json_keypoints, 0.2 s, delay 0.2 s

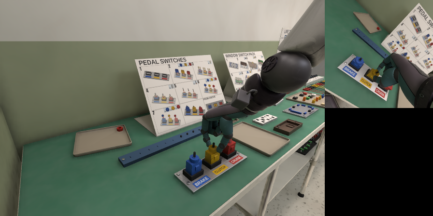R 361 -217 68, 0 1 -100, 96 -28 0, 8, tips 16 31 125, 15 63 125, 6 45 70, -10 42 62, -21 41 56. Base. Camera 265 191 330, 50 -78 -36, -84 -54 0
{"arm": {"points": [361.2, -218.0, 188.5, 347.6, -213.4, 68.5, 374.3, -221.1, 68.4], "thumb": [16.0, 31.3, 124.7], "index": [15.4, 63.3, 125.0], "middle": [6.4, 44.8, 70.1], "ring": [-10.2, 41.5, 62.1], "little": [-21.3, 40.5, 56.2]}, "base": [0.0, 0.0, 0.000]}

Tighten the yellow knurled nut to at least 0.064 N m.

{"arm": {"points": [361.4, -217.7, 188.0, 344.6, -212.2, 68.1, 377.5, -221.7, 67.9], "thumb": [10.2, 26.8, 124.1], "index": [19.0, 68.4, 125.1], "middle": [6.3, 44.8, 70.2], "ring": [-10.3, 41.5, 62.2], "little": [-21.0, 40.6, 56.2]}}
